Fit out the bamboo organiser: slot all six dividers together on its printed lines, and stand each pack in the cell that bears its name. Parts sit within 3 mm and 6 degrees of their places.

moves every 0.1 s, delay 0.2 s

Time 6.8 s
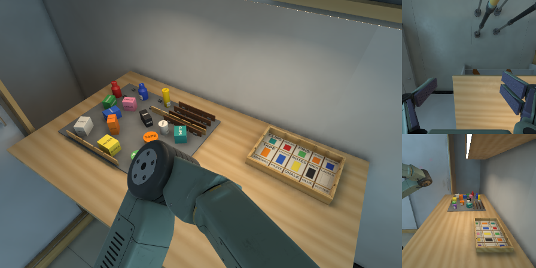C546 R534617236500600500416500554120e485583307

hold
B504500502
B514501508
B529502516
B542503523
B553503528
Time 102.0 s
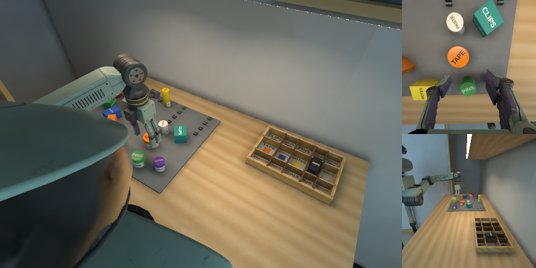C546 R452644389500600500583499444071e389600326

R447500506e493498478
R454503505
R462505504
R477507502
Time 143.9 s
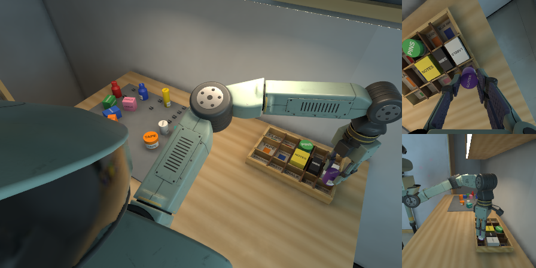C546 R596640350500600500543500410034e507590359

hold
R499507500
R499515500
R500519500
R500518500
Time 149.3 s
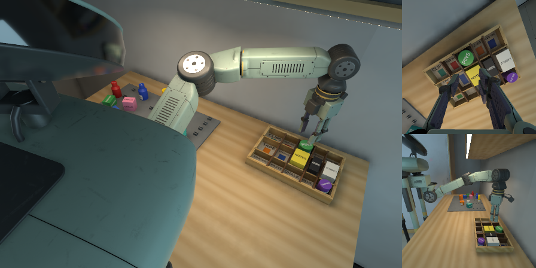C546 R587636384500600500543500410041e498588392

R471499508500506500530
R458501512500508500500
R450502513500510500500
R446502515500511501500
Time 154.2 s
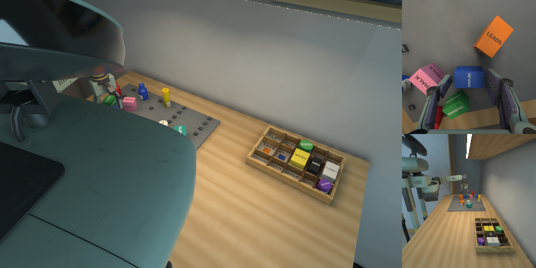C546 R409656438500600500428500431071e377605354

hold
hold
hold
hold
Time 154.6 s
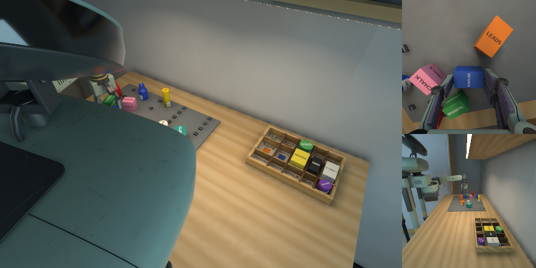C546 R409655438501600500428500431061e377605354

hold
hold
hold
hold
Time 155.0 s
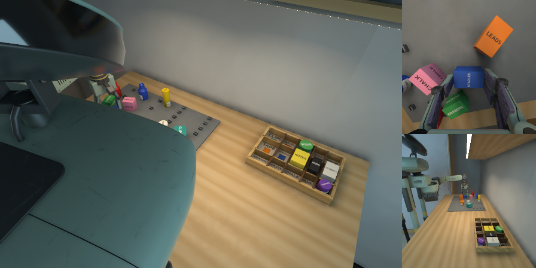C546 R409655438500600500428500431060e377605354

R500490500
R500478500
R500463500
R501454500
R504450499
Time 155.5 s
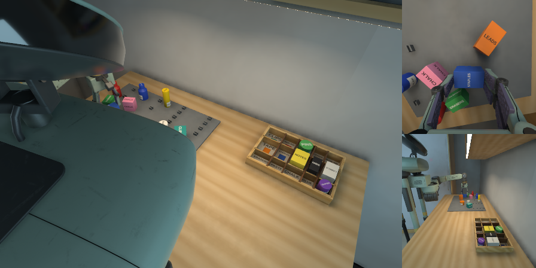C546 R409649438501600500428500431060e377603354

R511456497
R525467493500499501500
R539479488
R547491486500499500500
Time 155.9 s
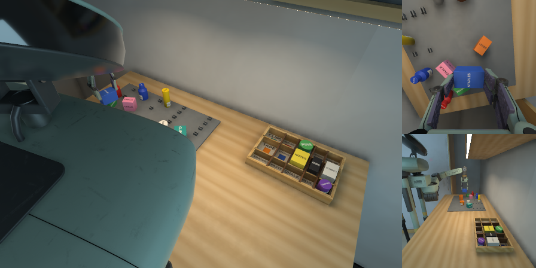C546 R412630437501600500428500431060e381593355

R551499485500498499500
R551502485500498499500
R553504484500498499500e507498513
R551503485500498499500e508504519
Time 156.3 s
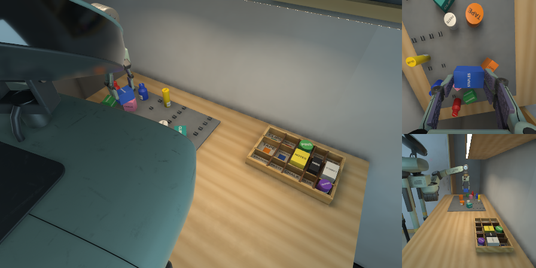C546 R432627430500600500430500429060e384588356

R552504485499498499500e511502521
R553504484
R553503484500498500500
R551503485
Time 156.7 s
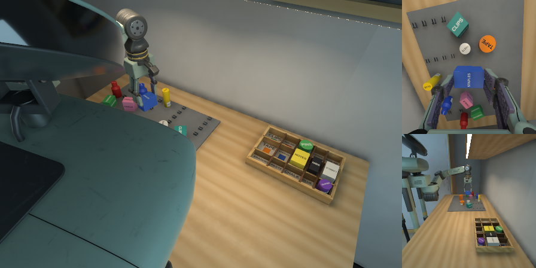C546 R454628423500600500432500427060e388588363

R551503485500498499500e521497526
R552504485500498499500e524503531
R552504485500498500500e527502531
R553504485e531506534
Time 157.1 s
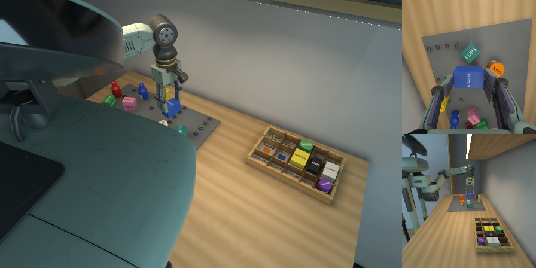C546 R476630415500600500434500425060e396585373

R552503484500498499500e534504531
R552503484500498499500e537499527
R552503484500498499500e541504529
R552503485500498499500e543505527
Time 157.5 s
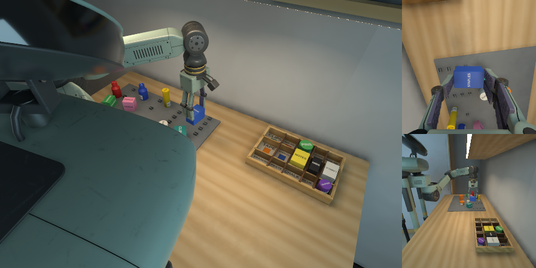C546 R499632408500600500436500423060e410586386

R552504486
R552503485500498500500e548501519
R552503484e551508520
R551504485500498499500e550505515
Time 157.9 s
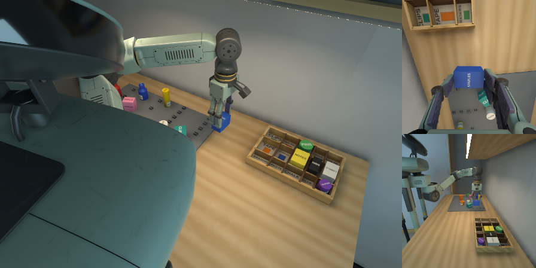C546 R521633401500600500438500422060e429586396

R551503485
R551503484501498499500
R551503485501498499500
R552503485500498499500
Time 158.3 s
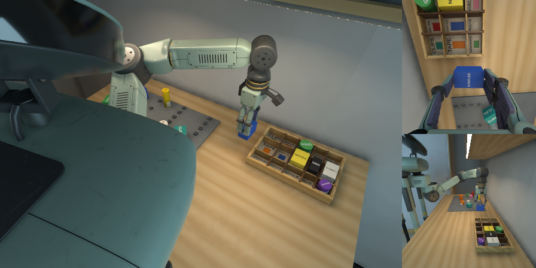C546 R543635394500600500440499420060e451587402

R551503486500498499500
R545505487
R537507490501499499500
R522509494
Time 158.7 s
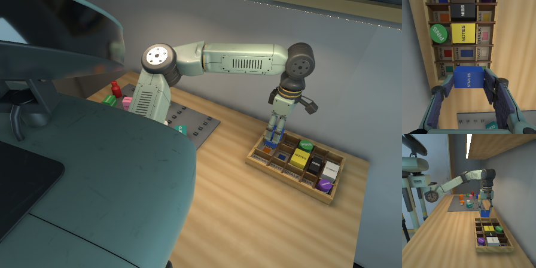C546 R565637386500600500443499418060e473587401

R510509498
R502505500
R500501501
hold
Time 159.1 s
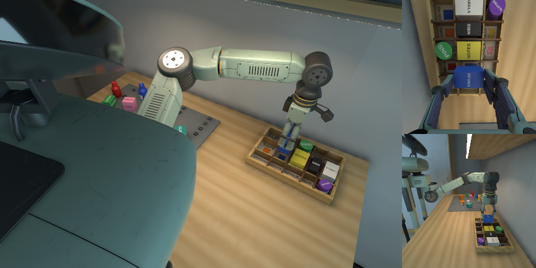C546 R573641384500600500443500418060e484588399

hold
hold
R499507500
R499514500
R500518501499500501500
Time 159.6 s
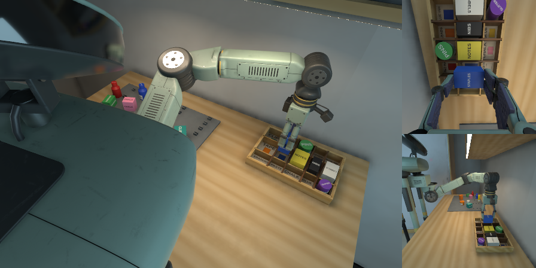C546 R573641384501600500443501418060e484589399

R500518500
R500518500
R500517500
R500514500
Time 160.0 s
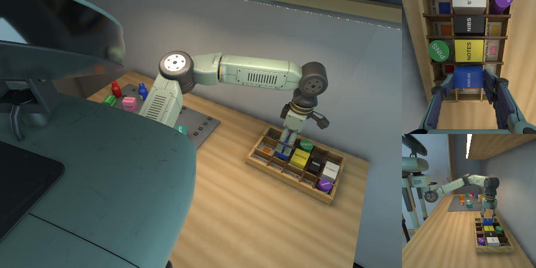C546 R573649384500600499443499418060e484592400

R500511499
R500507500
R500504500
R500502500
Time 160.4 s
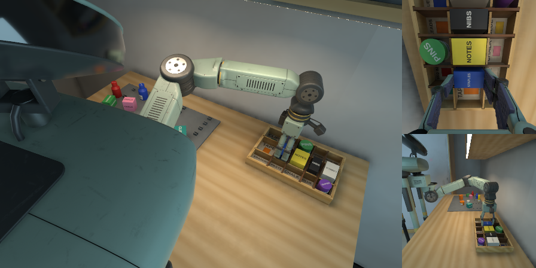C546 R573655384500600500443499418060e484595401

hold
hold
R500501500500500500510
R500501500500500500505
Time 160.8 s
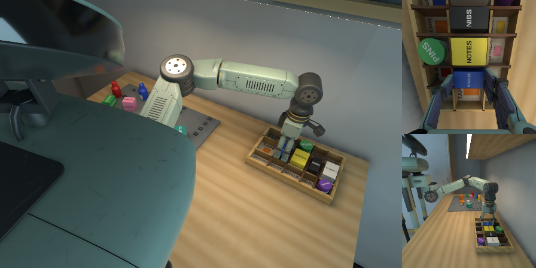C546 R573655384500600500443500418060e484595401

hold
hold
hold
hold
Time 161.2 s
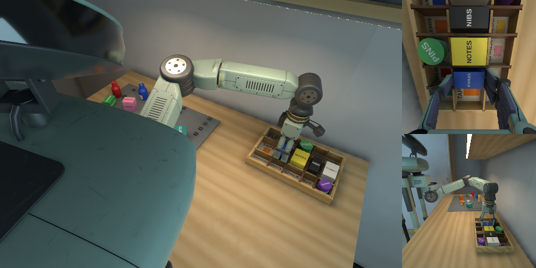C546 R573656384500600500443500418065e484595401

R499490500500499500500
R497479501500498500500
R488472505500495500500
R478472510500492500491
R466481515500487500500e468500506
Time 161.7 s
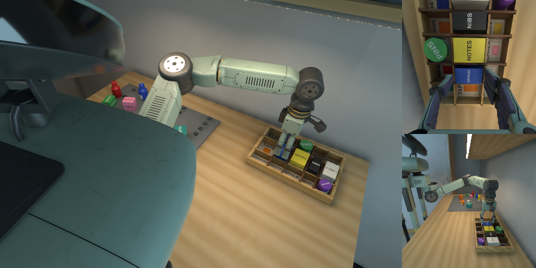C546 R572650384500600500445500416065e483593401

R457490518500483501500e459507509
R455498520500482501500
R454499520500482500500
R453500520500482500500
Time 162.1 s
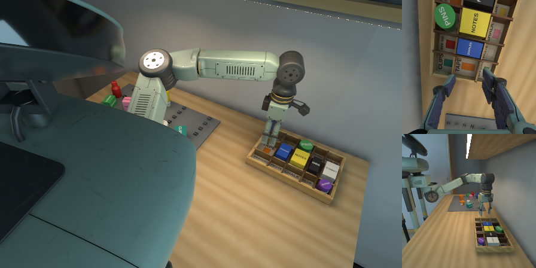C546 R557643391500600500463500407056e470592403

R453500520499482501500
R454501520499482501500
R454500520500482501500
R454500520500482501500
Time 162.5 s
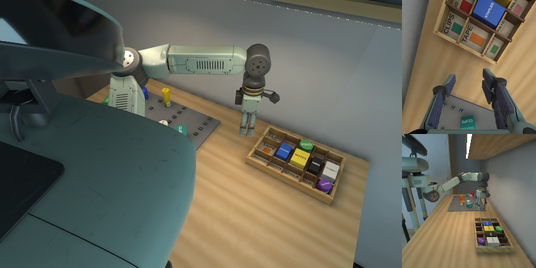C546 R537643401500600500490500401056e449591403

R454500520500482501500
R453500520500481501500
R453499520500481500500
R453500520500481500500
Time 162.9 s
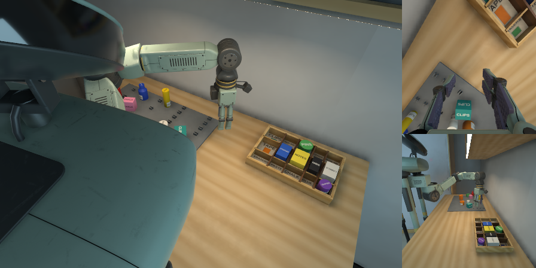C546 R517643410500600500517500401056e430590399

R453500520500482501500
R453500521500482501500
R454500520500482501500
R453500520500481500500
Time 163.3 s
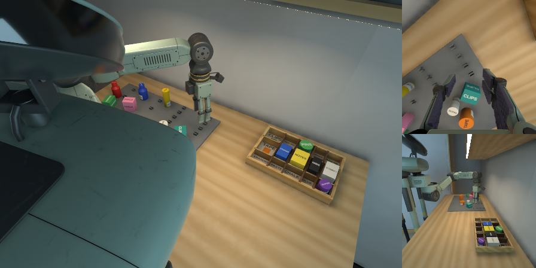C546 R498643419500600500543500410056e414590391

R453500520500481500500
R453500521500482501500
R453500520500482501500
R453500520500481500500
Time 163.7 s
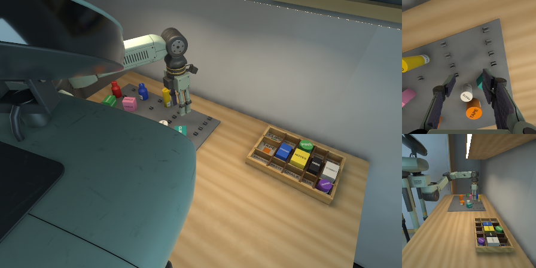C546 R478643428501600500566500425056e402591382

R453500520500481500500
R455500520500483501500
R454500520500482501500
R453499520500482501500
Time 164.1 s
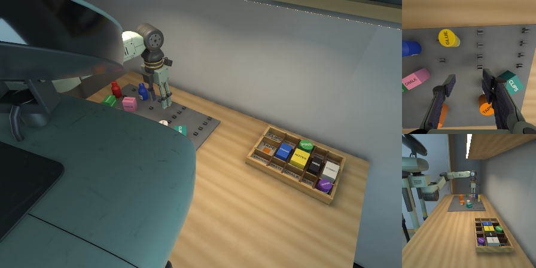C546 R458643437501600500584499446056e394592375

R453499519501482501500
R456500519501483500500
R460501517500484500500
R466503515500486501500
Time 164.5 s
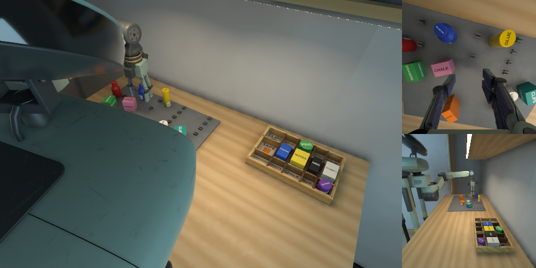C546 R438642446500600500595500470056e391592371

R474504512501489501500
R485507507501494501500
R492509503
R498506501
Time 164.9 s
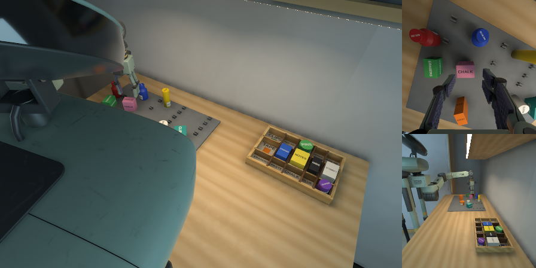C546 R425644452500600500599500488056e390593370

R500502500500500500500
hold
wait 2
R500506500
R500513500
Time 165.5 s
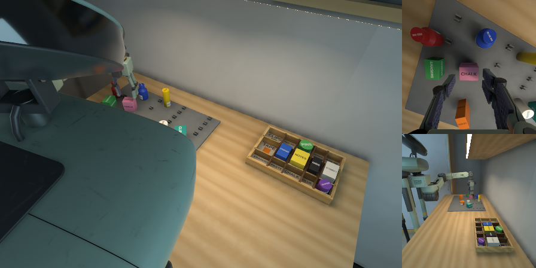C546 R424646453500600500599500489056e389594370

R500518500
R500519500
R500515500
R500509500
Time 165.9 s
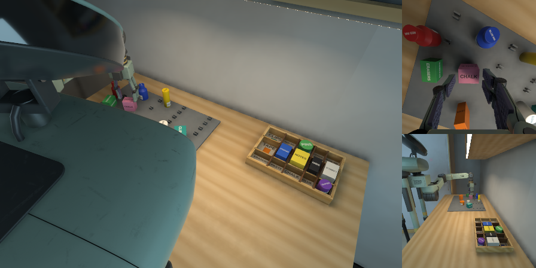C546 R424651453500600500599500489056e388597370

R500504500
hold
R500500500500500500480
hold
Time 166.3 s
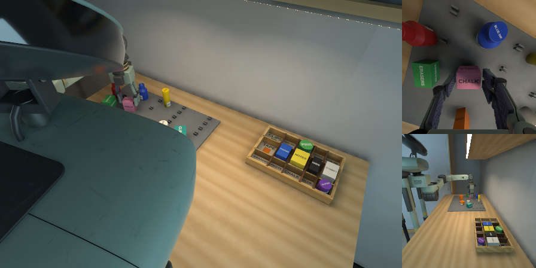C546 R424655453500600500599500489056e388599370

hold
hold
hold
hold
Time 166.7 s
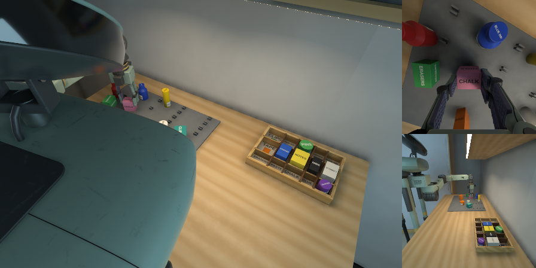C546 R424655453500600500599500489046e388599370

hold
hold
hold
hold
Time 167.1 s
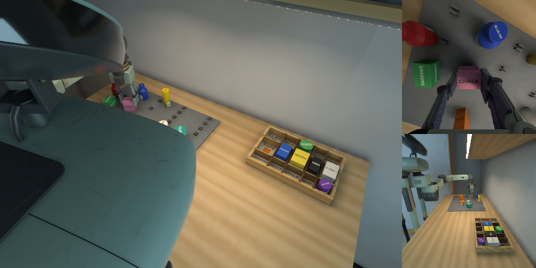C546 R424655453500600500599500489046e388599370

R500491500
R501480499
R508470495
R518466491500501500500
R530473484500503500500
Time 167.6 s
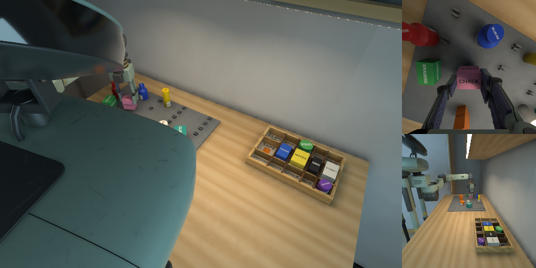C546 R424651453500600500599500489046e388597370

R541482478500504500500
R545492474499504500500
R547497474499504500500
R548499474500505499500
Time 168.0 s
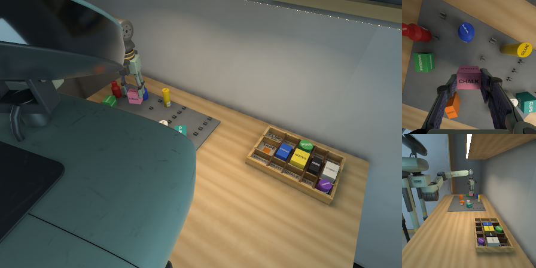C546 R436640446500600501599501485046e390590369

R548500474500505499500e506500508
R549499474499505499500e507510516
R549500474499504500500e510510519
R548499474499504500500
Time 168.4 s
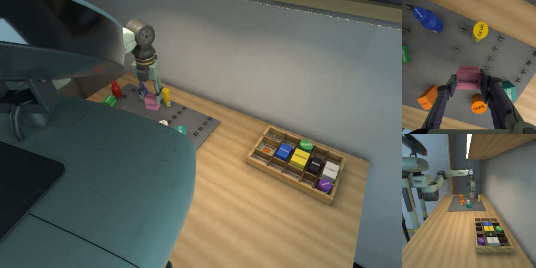C546 R456639434500600501598501479046e393587370

R547499473499504500500
R547499474500505499500e519495518
R548499474500505499500e520507525
R549499474500504499500e525507527
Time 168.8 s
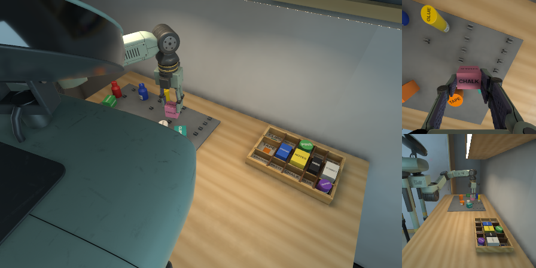C546 R476639422499600500596501473046e399588377

R548500474499504500500
R547499474499505500500e532495521
R547499474500505499500e534506525
R547499474500504499500e537507525
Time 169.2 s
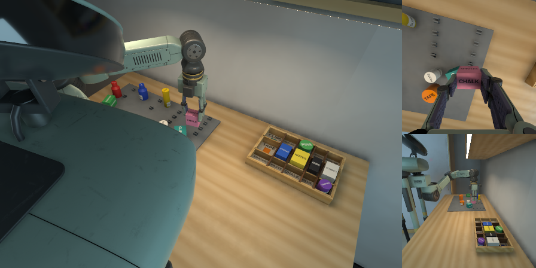C546 R496639411499600500594501467046e410588387

R546500475500504500500
R547499474500504500500
R547499474500504499500e545502517
R548499474500505499500e549510518
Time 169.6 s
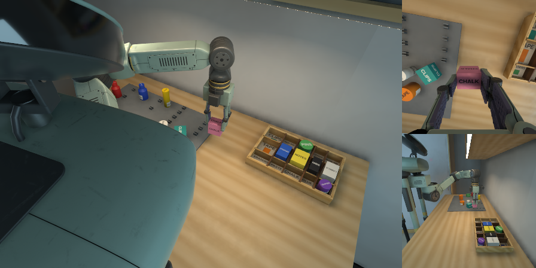C546 R516638399499600500592501460046e427588397

R548499474500505499500e550505513
R547499474500504499500e549497506
R546499474500504499500
R547499474500504500500
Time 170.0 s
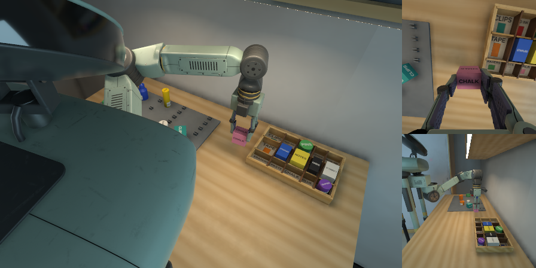C546 R536638387499600500589501454046e448589402

R547499475500504500500
R547499474500505499500
R546500475500505499500
R540501478500504499500
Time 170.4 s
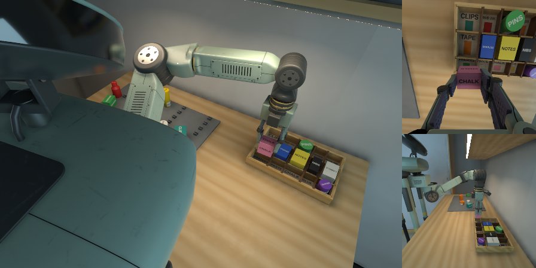C546 R556637375499600500586501449046e471586401

R533504482500503499500
R521507489
R510509496
R503506499
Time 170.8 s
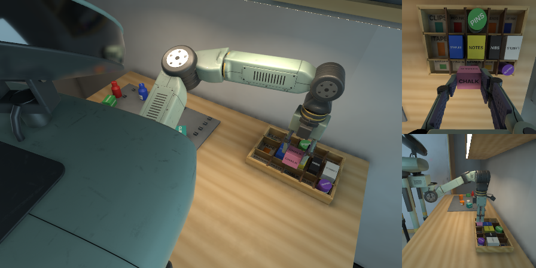C546 R573638365499600500583501444046e489586396

R500502500
hold
hold
hold
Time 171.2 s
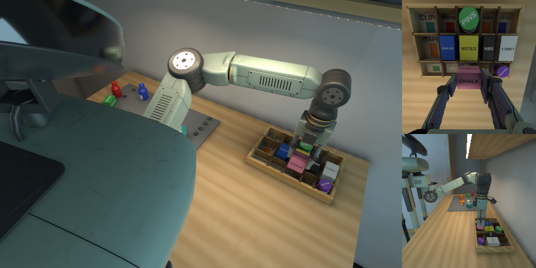C546 R576641364500600500583500444046e492587395

R499507500
R499514500500501500500
R500518500
R500518500
R500518499
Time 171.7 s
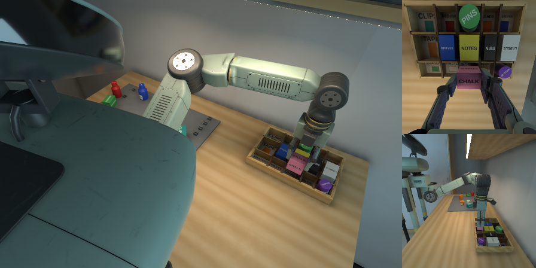C546 R575644364500600500582500443046e491589396

R500517500
R500514500e500509503
R499511500e500508503
R500508500
